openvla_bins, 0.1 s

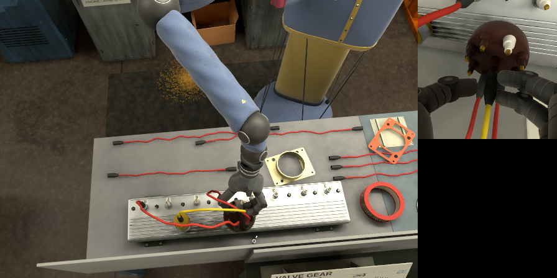R 103 242 1135, -10 80 60, 99 1 16, 23, tips 0 -23 158, 15 22 160, -15 22 160. Base. Camera 1350, -3 -41 -91

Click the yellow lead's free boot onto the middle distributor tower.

128 128 129 128 127 128 37 128 128 128 128 128 128 128 128 128 128 128 128
